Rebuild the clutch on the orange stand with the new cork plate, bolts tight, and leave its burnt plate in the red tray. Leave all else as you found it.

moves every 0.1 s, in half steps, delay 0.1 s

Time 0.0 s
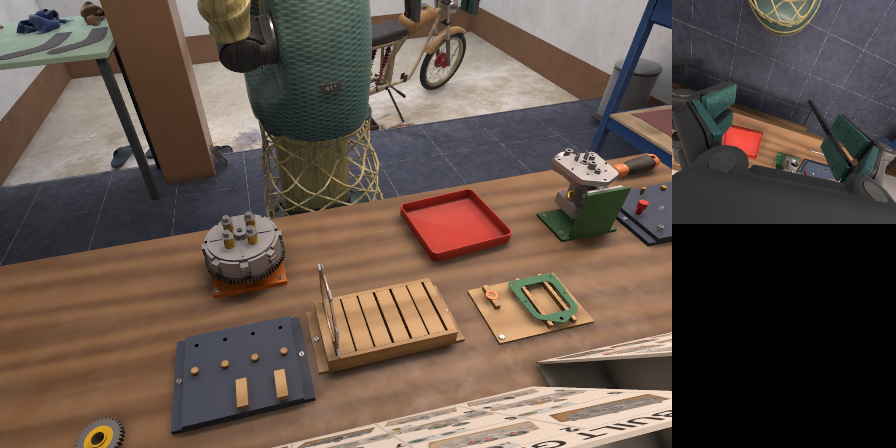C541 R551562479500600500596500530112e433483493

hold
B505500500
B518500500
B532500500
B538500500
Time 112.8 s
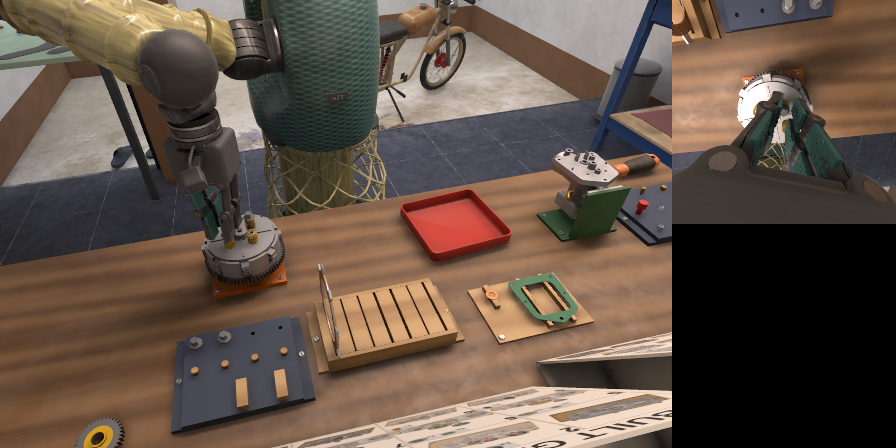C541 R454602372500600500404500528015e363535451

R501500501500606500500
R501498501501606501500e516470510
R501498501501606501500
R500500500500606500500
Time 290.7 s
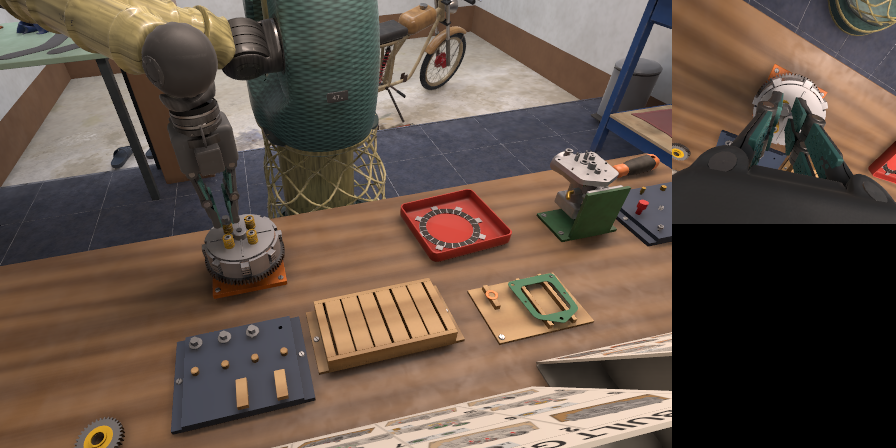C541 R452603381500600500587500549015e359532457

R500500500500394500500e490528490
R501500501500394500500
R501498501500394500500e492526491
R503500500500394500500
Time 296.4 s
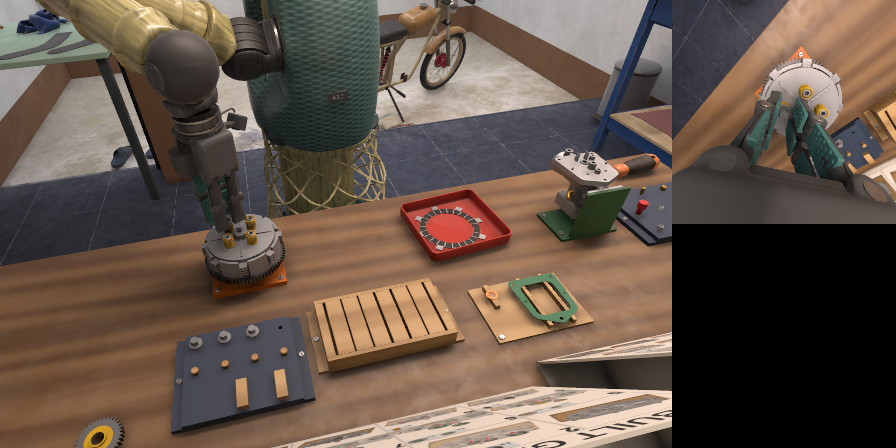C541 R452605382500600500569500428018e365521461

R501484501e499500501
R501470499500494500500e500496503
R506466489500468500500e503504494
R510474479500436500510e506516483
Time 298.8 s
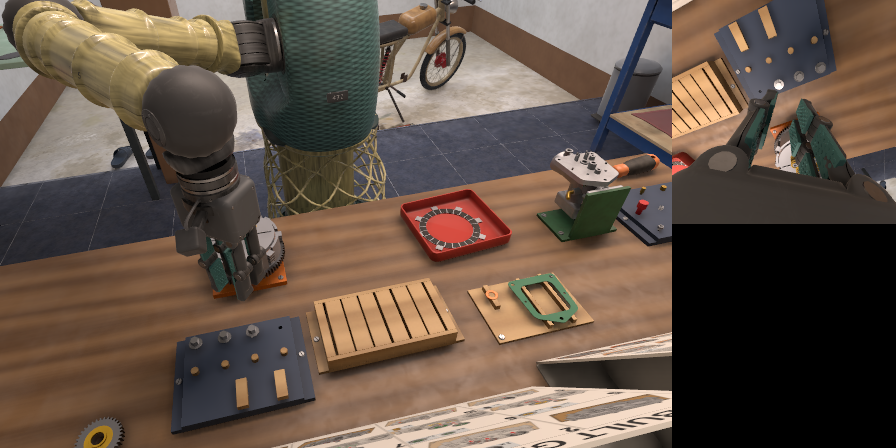C541 R465604345500600501406499533028e382549433

R507560479499440499500
R503564492500474500500
R500546503
R500520503
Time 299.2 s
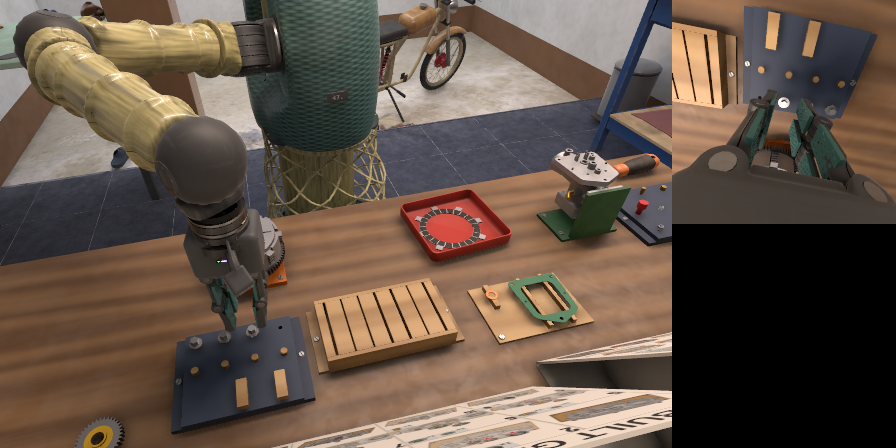C541 R466615341500600501401500488028e384555429

hold
hold
hold
R501510501500500500487
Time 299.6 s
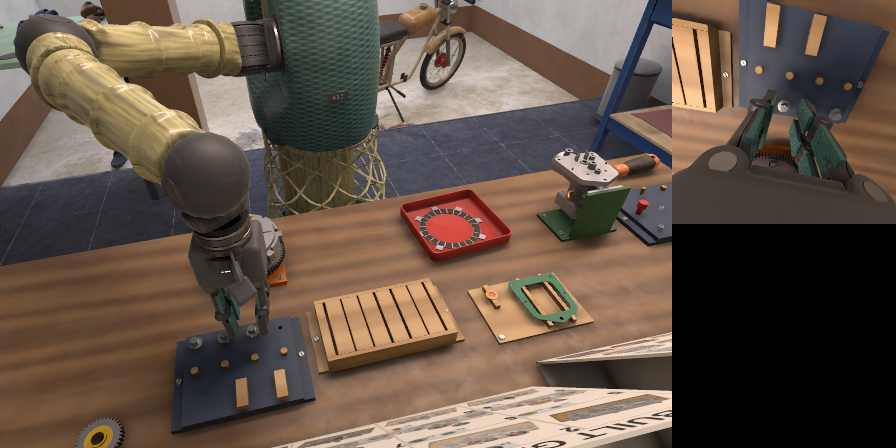C541 R466618341500600501401500488028e384556429

R501520501
R501526501
R501524501
R500514503
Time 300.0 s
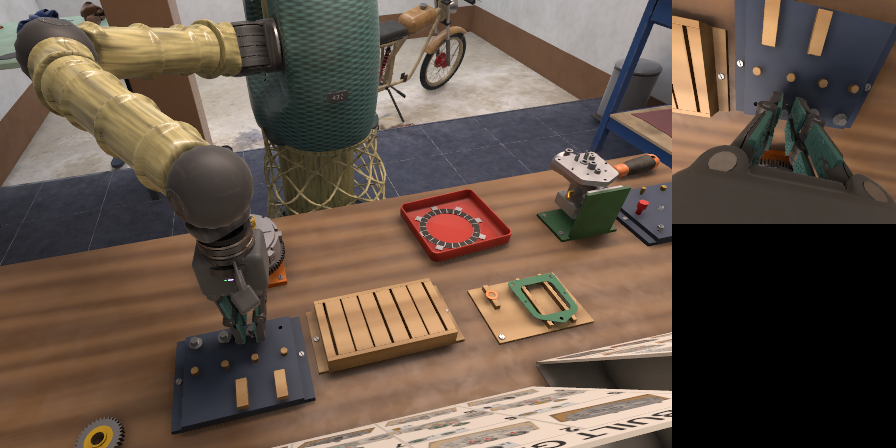C541 R466622341500600501401500488015e384557428

hold
hold
R501500501500500500485
hold
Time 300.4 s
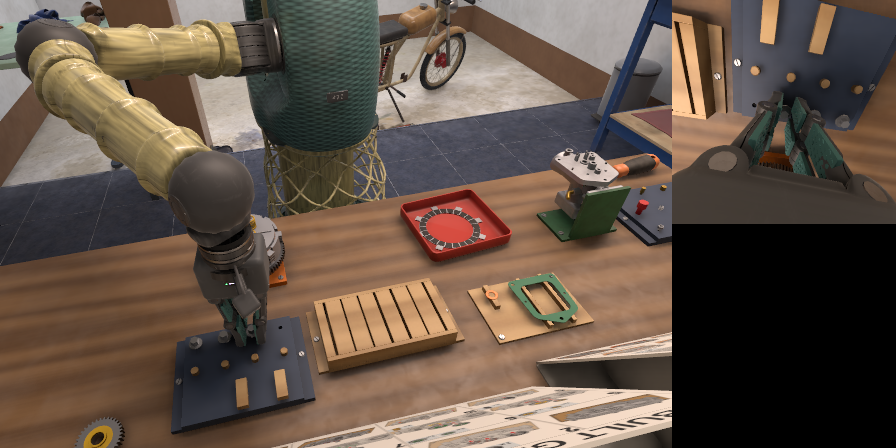C541 R466624341500600501401500488015e383558428

hold
R500498500
hold
hold
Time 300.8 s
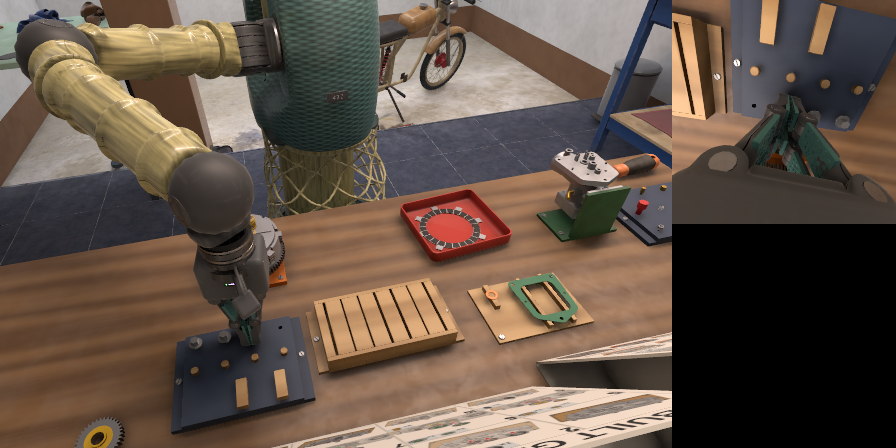C541 R466624341500600501401500489001e383558428

hold
R501466501e500492503
R501432501e501480507
R501416501e506470508
R503420508499498501500e503472508
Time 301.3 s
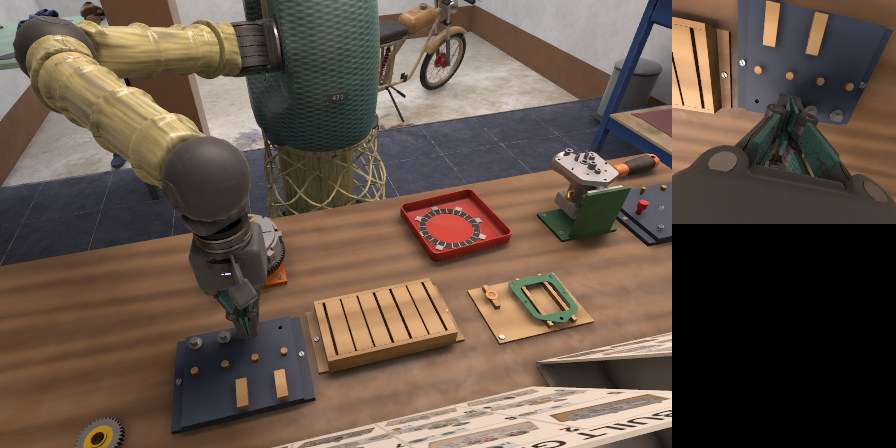C541 R466617341500600501401500488001e384556429

R500432534499492501500e483474517
R494444562500486500500
R493458583501482499500
R496474595501478499500
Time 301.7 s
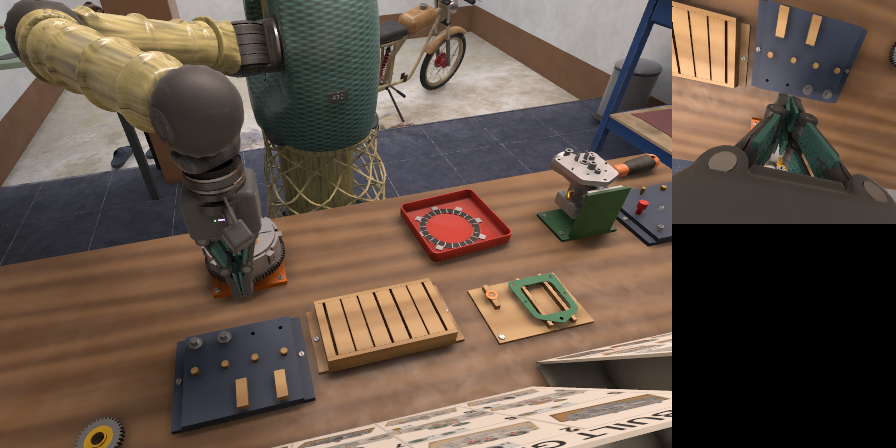C541 R466602348500600499401499483001e380550433

R496482598501476501500e442498535
R493484592503478500500
R496494572503484500500
R497506548503490500500
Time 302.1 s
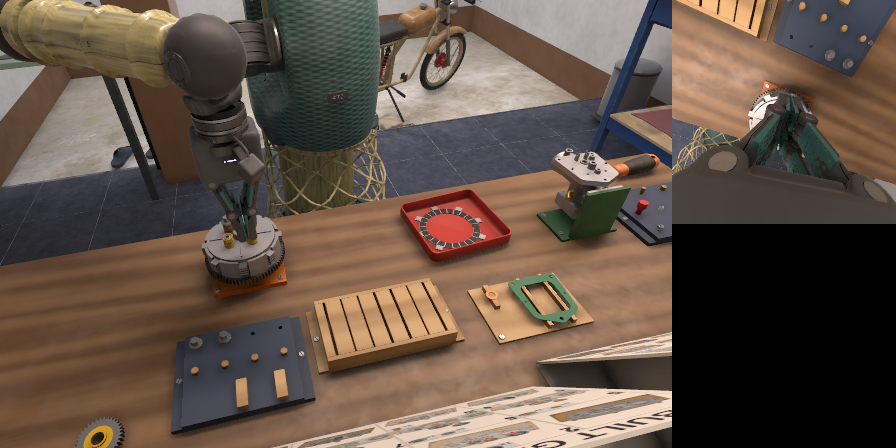C541 R464597368500600499406499467001e368548441

R500510523
R501506507
R501502501500498500500
hold
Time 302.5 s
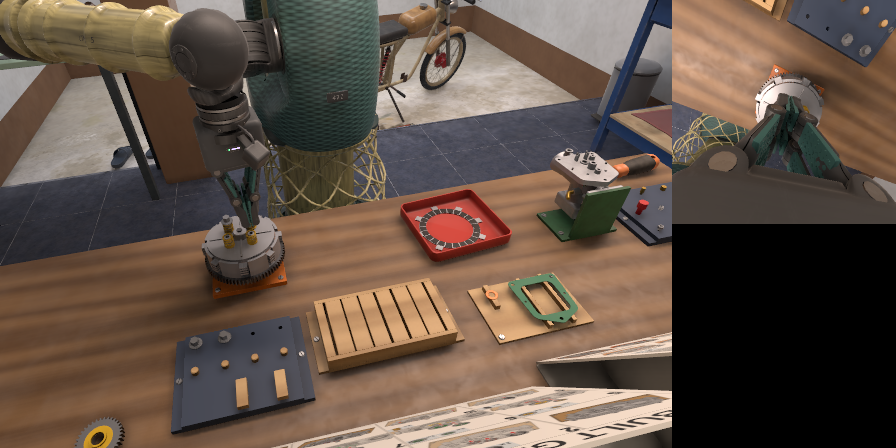C541 R464598375500600500407500463001e364549443

R501500501500500500500
hold
R500502500
R499512501
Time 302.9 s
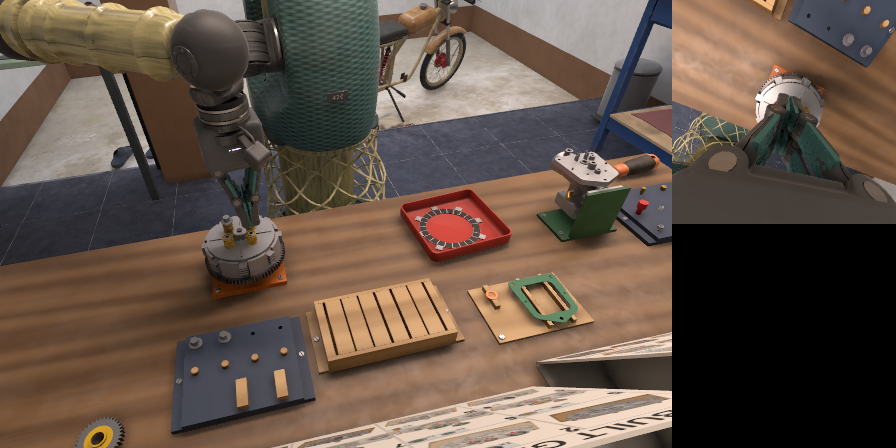C541 R464598375500600500407500462001e364549443

R497524500
R499528499
R500524500
R501514501
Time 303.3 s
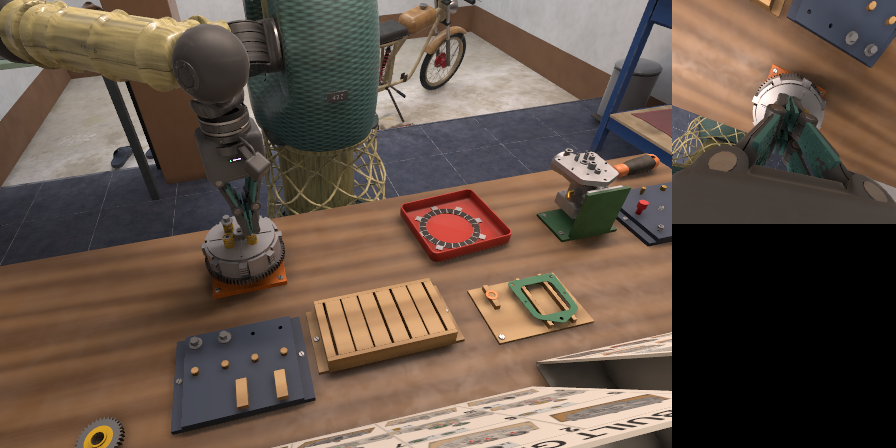C541 R463603374500600500407500462001e364550443

hold
hold
R501502501500516500500e499506499
R501502501500534500500
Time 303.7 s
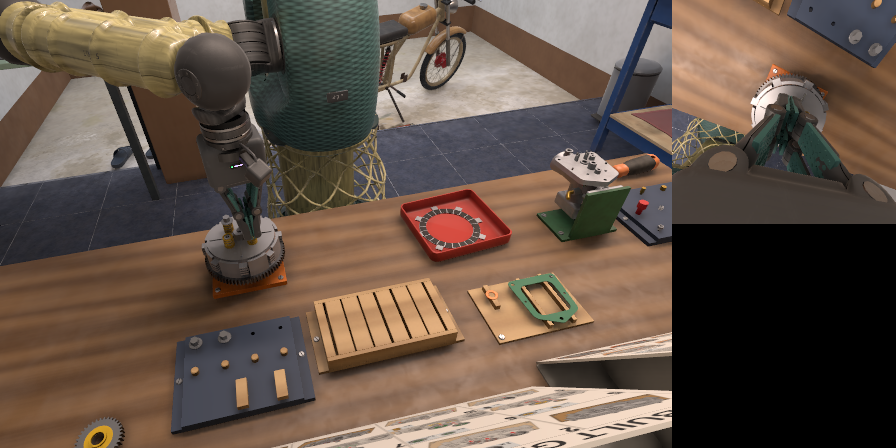C541 R463604374500600500407500462001e364551442

R500502500500554500500
R500502500500570500500e501488504
R500502500500586500500
R500502500500598500500e503484506
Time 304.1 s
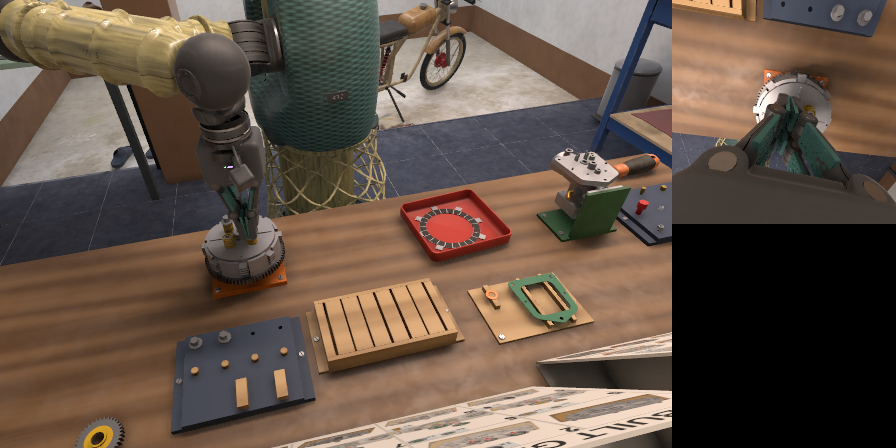C541 R463604374500600500400500499001e364549443

R501502501499604501500e504486504
R501502501499606501500
R500502500500604500500e506480506
R500502500501604501500
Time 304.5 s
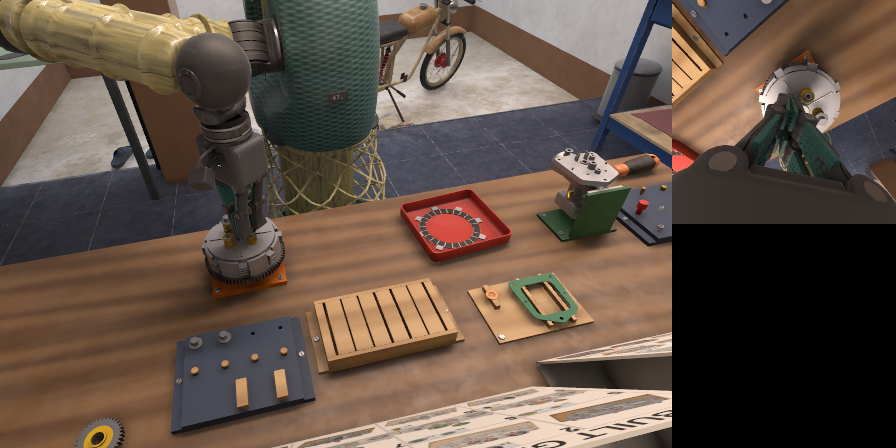C541 R463604375500600499427500569000e364545444

R500502500501604501500e507480504
R500502500500604500500
R500502500500604500500e506480508
R500502500500602500500
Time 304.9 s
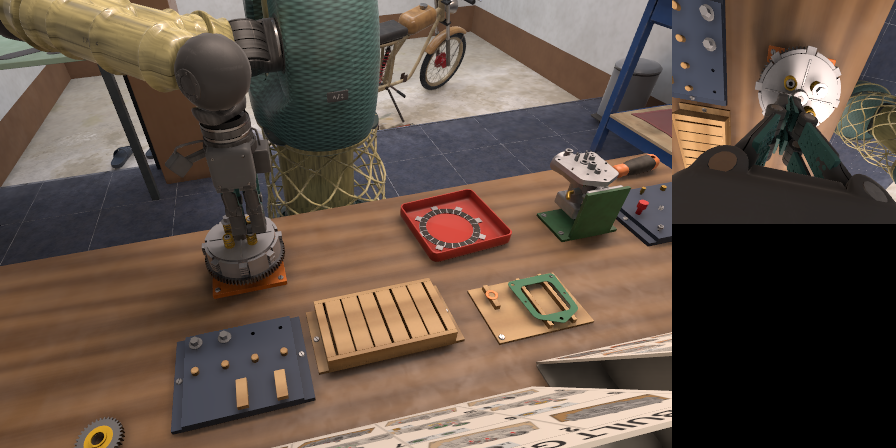C541 R463604374500600500497500600000e366541446

R500502500501602501500e508476509
R501502501501604501500
R500502500500604500500e510476507
R500502500500604500500
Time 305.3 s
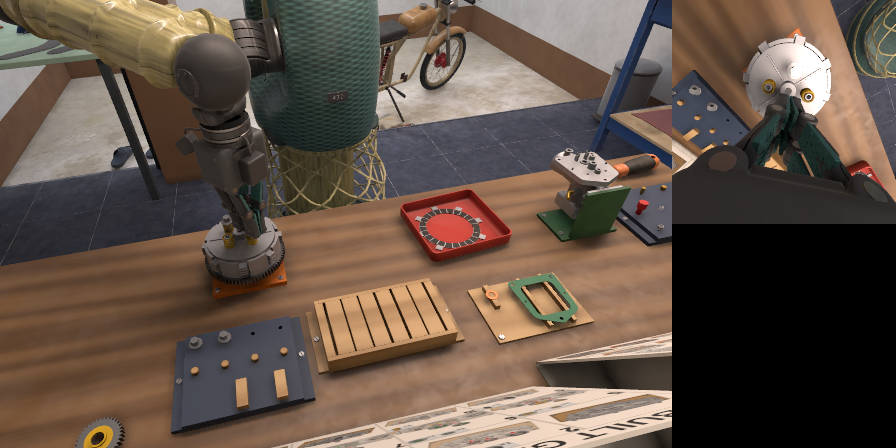C541 R463605374500600500568500573000e368535448

R500502500500604500500e511474509
R501502501501604501500
R500502500501606501500e517470511
R499502501500608500500
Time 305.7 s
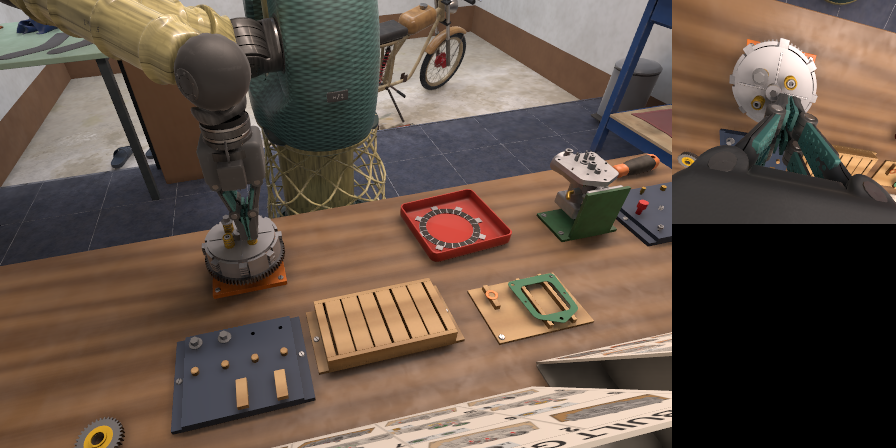C541 R463605374500600500600500504000e370529450

R499502501500608500500e518466513
R500502500501610501500e523466511
R500502500501610501500
R501502501500608500500e528460517
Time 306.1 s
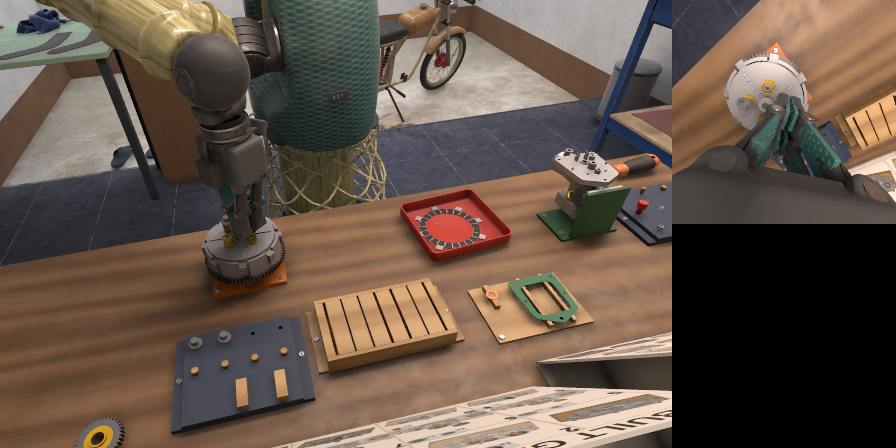C541 R463605374500600500571500430000e375522453

R501502501500606500500
R499502501501604501500e532460516
R500502500501594501500
R500502500501576501500e530468513
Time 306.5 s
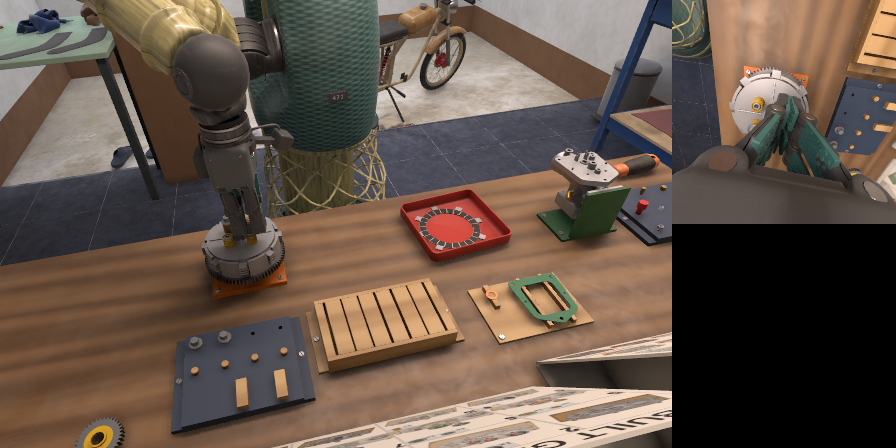C541 R463605375500600500499500400000e381513456

R499502501499556501500
R500502500500538503500
R500502500501520501500
R500502500501506501510
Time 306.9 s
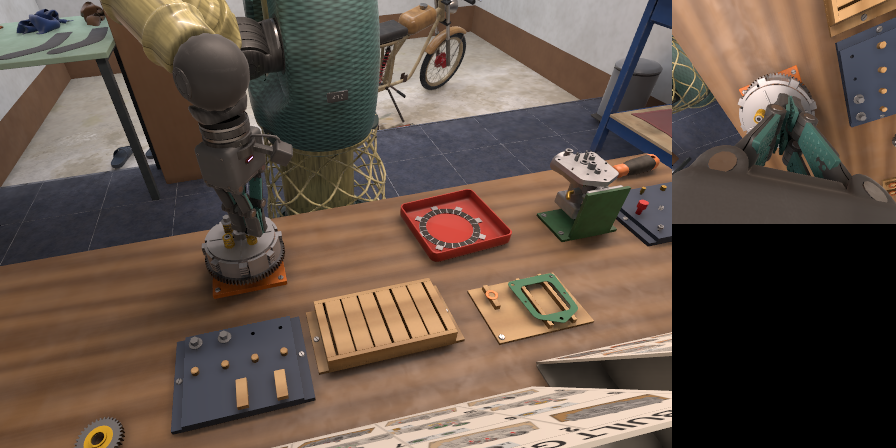C541 R463605374500600500455500411000e387507459

R499502501499500501509
Re496504499
hold
R500498500500488500500
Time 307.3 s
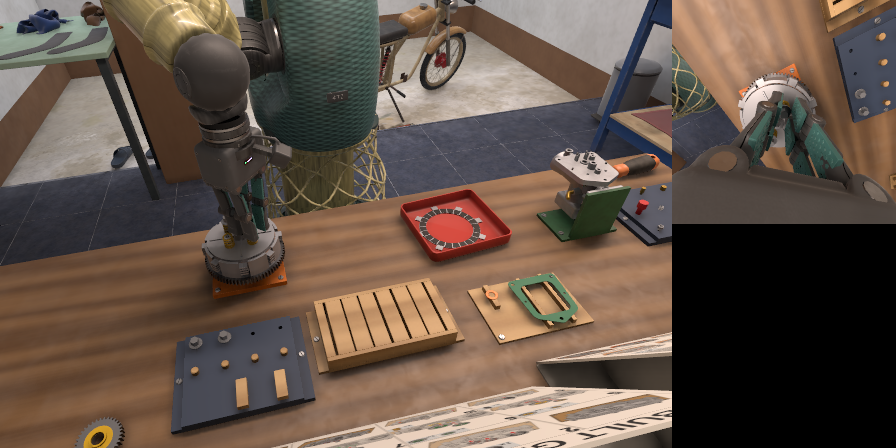C541 R463605375500600499452499412015e387506459

R501490501500458500500
R503482500500428500500e472528489
R501486501500406500500e462540482
R500496500500394500500e463544480
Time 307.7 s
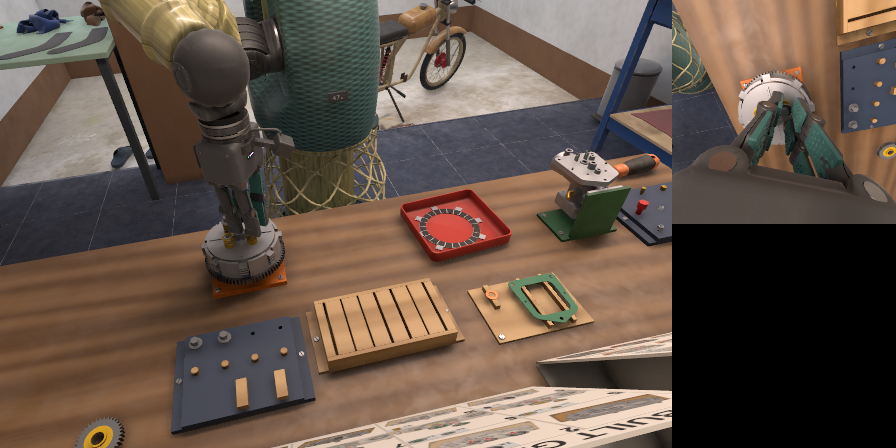C541 R463603375500600500480500402015e383510458

R500502500500388500500e466546480
R501500499500390500500e469544480
R501498501500392500500
R501500501500392500500e477540483
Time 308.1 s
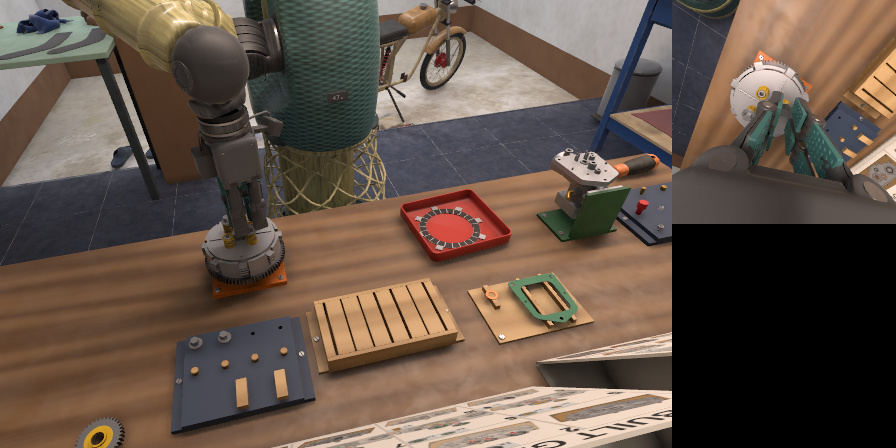C541 R463602374500600500557500418015e376519454

R501500501500394500500
R500500500500394500500e482538484
R503498500500394500500
R501502501500394500500e484534487
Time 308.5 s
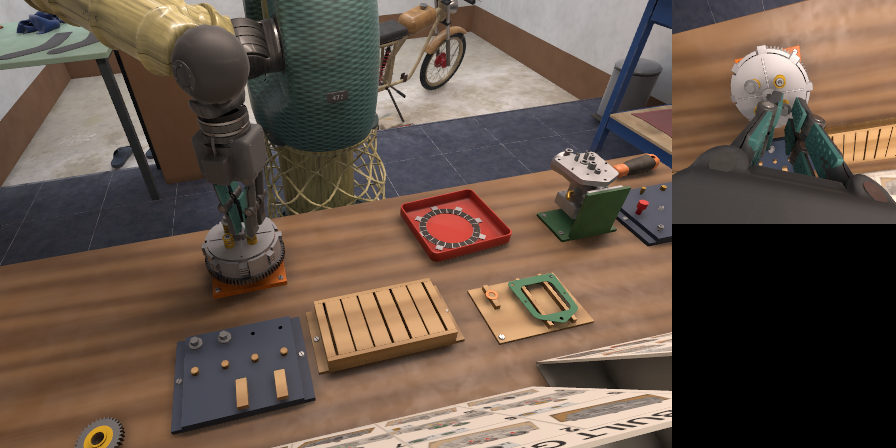C541 R463602375500600500599500485015e371527451

R501500501500392500500
R500500500500392500500e486532489
R501500501500394500500
R503500500500394500500e489530489
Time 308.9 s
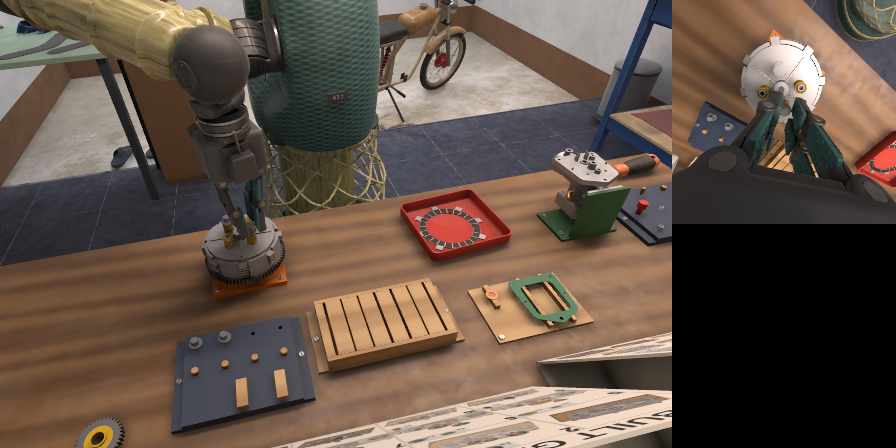C541 R463602375500600500579500561015e368534448

R501500501500394500500
R500500500500394500500e492526491
R501500501500394500500
R500498500500394500500e493524493
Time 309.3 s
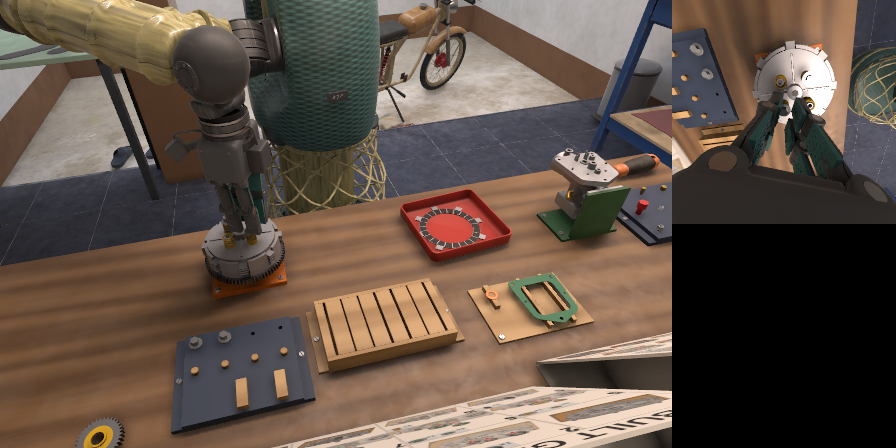C541 R463602375500600500511500599015e366540446

R500500500500394500500
R500500500500398500500e494522492
R503500500500398500500
R503500500500398500500e496520493
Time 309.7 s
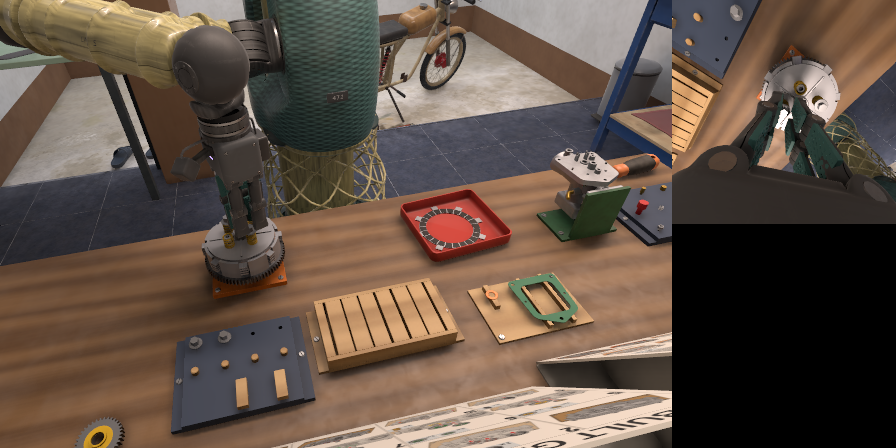C541 R463602374499600500438500578015e365545444

R501500501500402500500
R501508501500410500500e494522494
R501514501500424500500e494522494
R500512500500456500500
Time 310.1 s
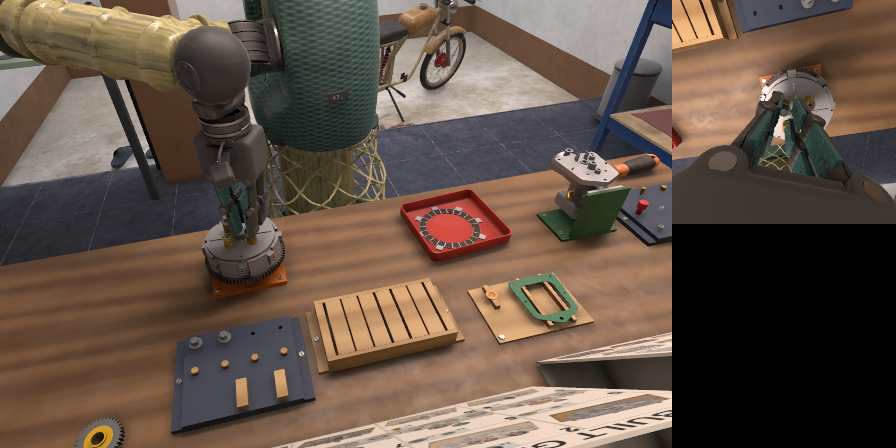C541 R463603374500600499401500516015e364549443

R500502500500486500485
hold
hold
hold
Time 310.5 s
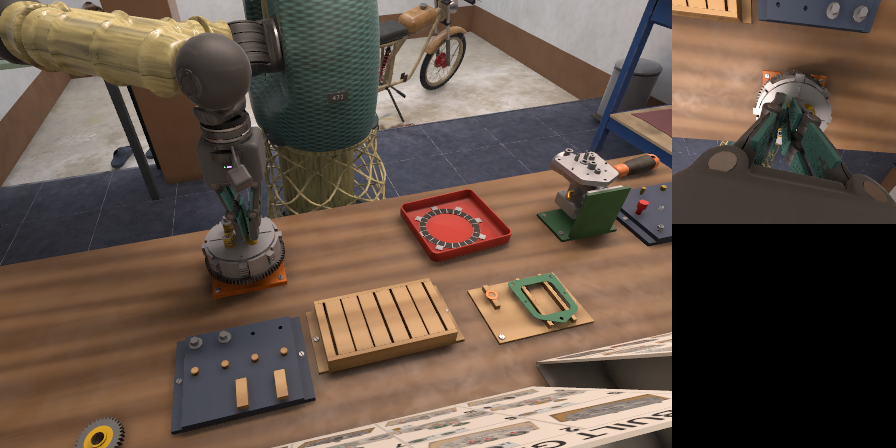C541 R463604375500600500400499497002e364550443

hold
hold
R501500501500516500500
R501500501500534500500
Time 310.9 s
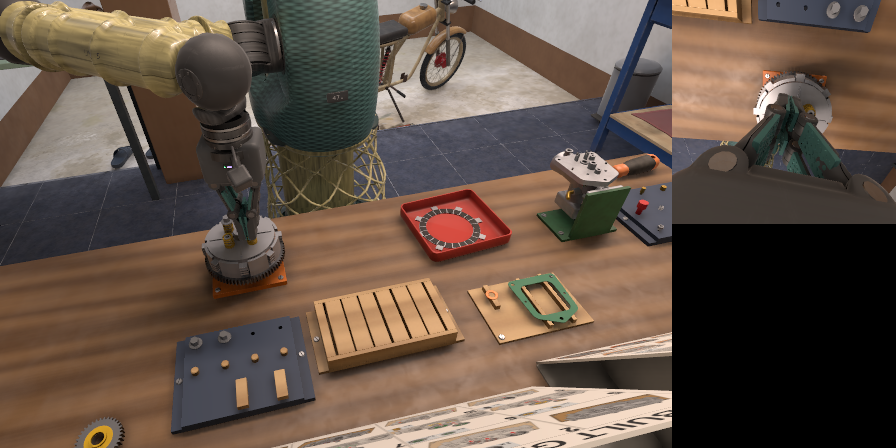C541 R463605374500600500400500498001e364550443

R500500500500554500500
R500500500500572500500e501492501
R500500500500588500500
R500500500500598500500e503484506
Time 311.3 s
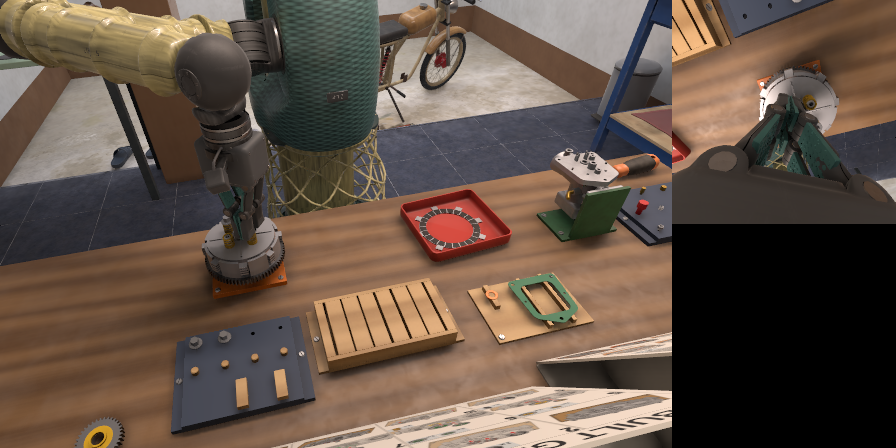C541 R463605374500600500410500543001e364548443

R501500501500604500500
R501500501500604500500e506480506
R501500501501606501500
R500500500501606501500e508480506
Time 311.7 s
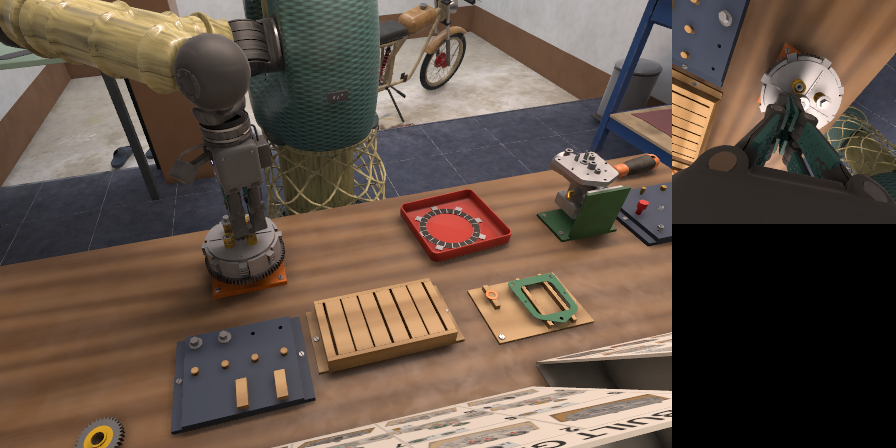C541 R463605375500600500465500594001e365544445

R500500500500606500500
R500500500500606500500e507478507
R500500500501604501500
R501500501501604501500e510476507
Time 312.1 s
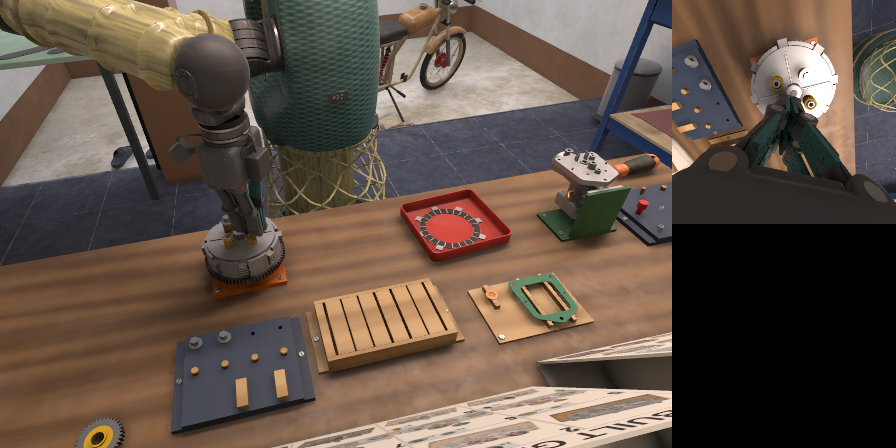C541 R463605374500600500543500590000e366539446

R501500501499606501500
R500500500499604501500e511474509
R500500500501604501500
R500500500501604501500e513472510
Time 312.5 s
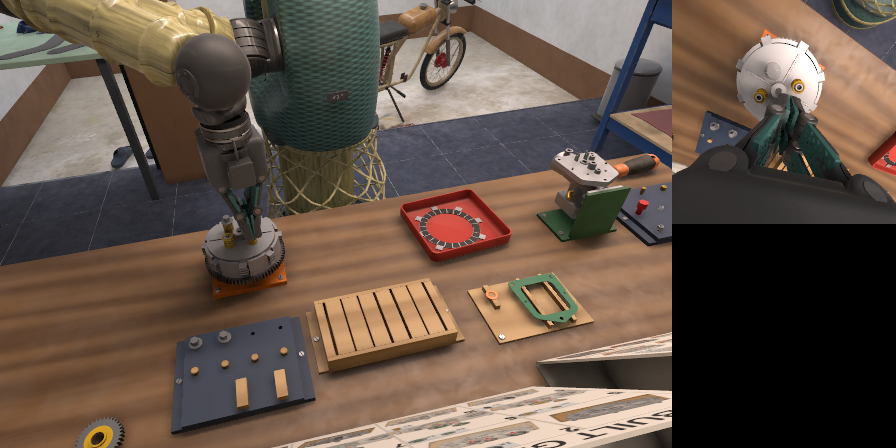C541 R463605374500600499594500533000e368534448

R501500501500606500500
R500500500500606500500e516468513
R500500500501606501500
R501500501501604501500e521466513
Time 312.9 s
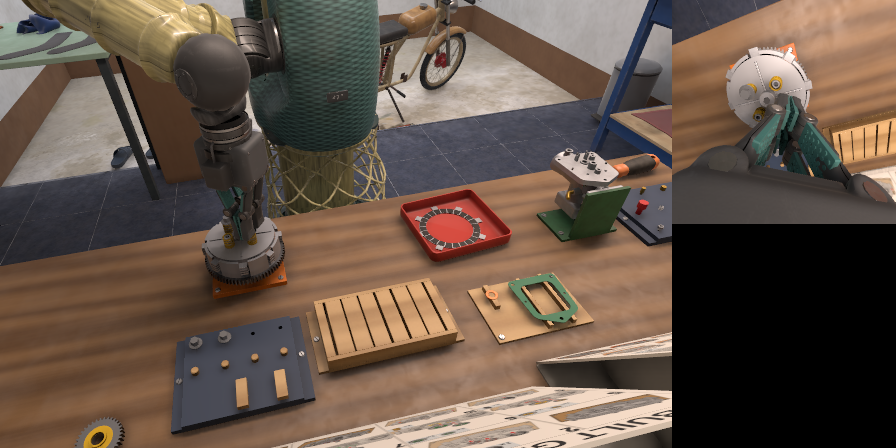C541 R463605374500600500590500456000e371527451

R501500501500608500500
R500500500500610500500e524462516
R500500500501610501500
R500500500501606501500e531458517
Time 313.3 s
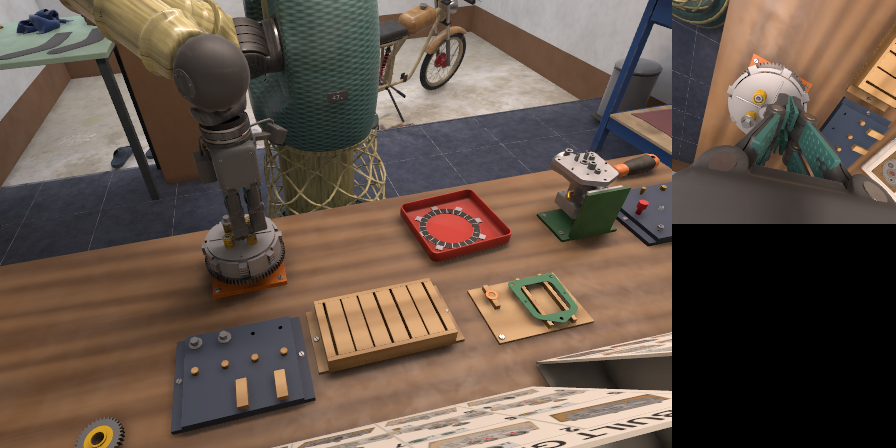C541 R463605374500600500529500404000e377519454

R500500503499594501500
R499500501499578501500e525468514
R500500500501558501500
R500500500501538501500
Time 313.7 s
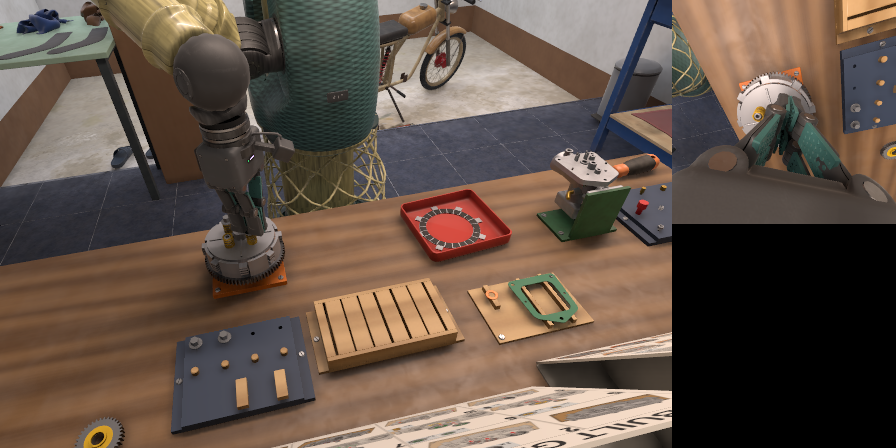C541 R463605375500600500465500406000e383510457

R500500500499520501500
R501500501499506501510
R500500500501500501509
hold
